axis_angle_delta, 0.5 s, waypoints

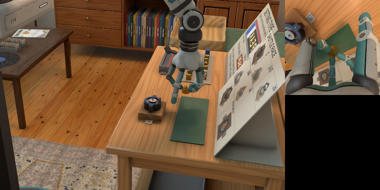R 654 187 73, 1 0 -100, 100 3 1, 24, tips 0 -19 133, 96 -31 142, 12 17 133, -12 16 132, -90 -29 145. Camera 783 -991 661, -21 86 -46, 97 25 3

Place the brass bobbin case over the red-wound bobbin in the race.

position: -5.5 -4.0 1.3; rotation: 0.01 0.00 -1.00 54.9; gripper: 0.9; thumb: 0.0 0.5 -0.3; index: 0.0 0.0 0.0; middle: -0.3 -0.4 -0.3; ring: 0.3 -0.4 -0.3; little: 0.0 0.0 0.0
